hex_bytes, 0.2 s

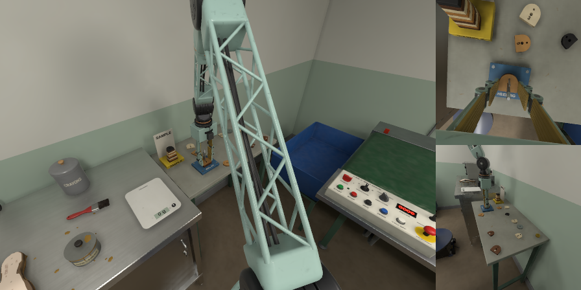R -72 725 825, 0 100 0, 75 0 67, 56. Camera 779, 0 60 80, 100 0 0

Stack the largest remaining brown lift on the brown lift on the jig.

7FF800833800800800BA7
